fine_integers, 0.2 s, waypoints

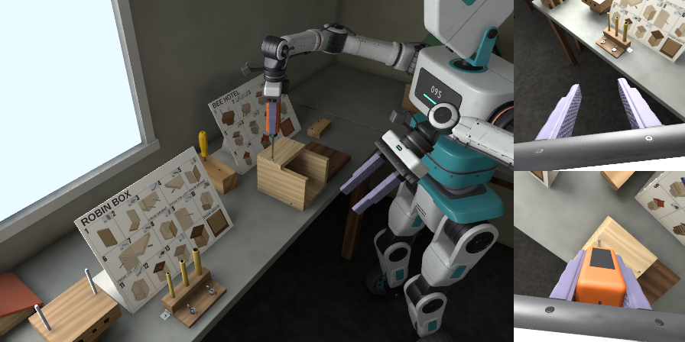R 581 -175 292, 1 -1 -100, -35 -94 0, 42. L 515 281 356, 71 0 -71, 0 -100 0, 59. Base. Camera 890 928 985, -18 -77 -61, -97 23 -1
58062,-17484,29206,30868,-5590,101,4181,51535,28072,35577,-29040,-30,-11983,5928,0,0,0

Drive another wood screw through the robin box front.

58077,-17490,28106,30883,-5674,-109,3195,51667,28040,35547,-29045,-26,-11962,5928,-1,-1,-1
